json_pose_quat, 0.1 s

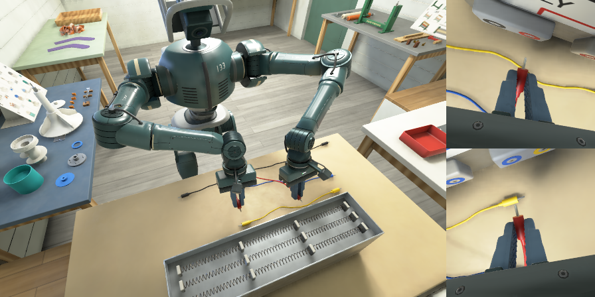R 506 -23 96, 27 -2 -96, -8 -100 0, 12. L 537 176 76, 27 3 -96, 10 -100 0, 11. Base. Camera 814 -159 696, -66 20 -73, 33 94 -3
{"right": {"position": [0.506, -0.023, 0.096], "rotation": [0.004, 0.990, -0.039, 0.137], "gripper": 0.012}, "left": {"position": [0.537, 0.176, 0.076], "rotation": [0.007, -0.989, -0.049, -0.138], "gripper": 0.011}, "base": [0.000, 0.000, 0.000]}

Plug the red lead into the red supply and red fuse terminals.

{"right": {"position": [0.513, -0.009, 0.093], "rotation": [-0.001, 0.991, -0.002, 0.137], "gripper": 0.000}, "left": {"position": [0.551, 0.182, 0.066], "rotation": [0.003, -0.991, -0.008, -0.137], "gripper": 0.000}}
